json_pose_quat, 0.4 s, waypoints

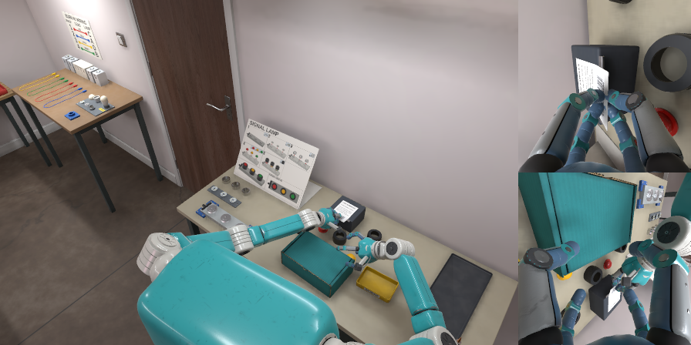R 523 -85 161, 12 75 -65, 77 34 54, 77, tips 0 -46 123, 45 0 123, 0 45 124, -45 0 123. L 712 45 84, 80 -24 -55, -56 -62 -55, 7, tips 0 10 124, 9 0 124, 0 -10 125, -9 0 124. Base. Camera -286 -325 1237, 61 46 -65, 55 -83 -7
{"right": {"position": [0.523, -0.085, 0.161], "rotation": [0.132, -0.414, -0.807, -0.400], "gripper": 0.077, "thumb": [0.000, -0.046, 0.123], "index": [0.045, 0.000, 0.123], "middle": [0.000, 0.045, 0.124], "ring": [-0.045, 0.000, 0.123]}, "left": {"position": [0.712, 0.045, 0.084], "rotation": [0.101, -0.770, 0.424, -0.466], "gripper": 0.007, "thumb": [0.000, 0.010, 0.124], "index": [0.009, 0.000, 0.124], "middle": [0.000, -0.010, 0.125], "ring": [-0.009, 0.000, 0.124]}, "base": [0.000, 0.000, 0.000]}

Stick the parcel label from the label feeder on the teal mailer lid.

{"right": {"position": [0.524, -0.081, 0.159], "rotation": [0.136, -0.408, -0.810, -0.398], "gripper": 0.062, "thumb": [0.000, -0.040, 0.123], "index": [0.037, 0.000, 0.123], "middle": [0.000, 0.037, 0.123], "ring": [-0.037, 0.000, 0.123]}, "left": {"position": [0.716, 0.045, 0.109], "rotation": [0.101, -0.771, 0.423, -0.465], "gripper": 0.000, "thumb": [0.000, -0.001, 0.118], "index": [-0.006, 0.000, 0.115], "middle": [0.000, 0.005, 0.116], "ring": [0.005, 0.000, 0.116]}}
